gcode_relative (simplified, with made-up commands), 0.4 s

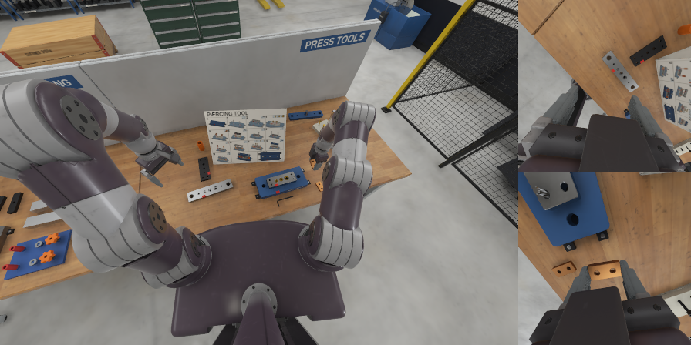R 496 -349 78, 1 -1 -100, 100 8 1, 56. L 358 295 312, 1 1 -100, 82 -58 0, 94. Base. Camera 10 -7 863, 50 -4 -86, -9 -100 0

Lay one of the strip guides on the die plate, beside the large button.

T1 G91 G1 X-36.4 Y85.5 Z15.5 A0.3 B0.0 C5.0 S45.5
T2 G91 G1 X-0.1 Y0.8 Z-0.1
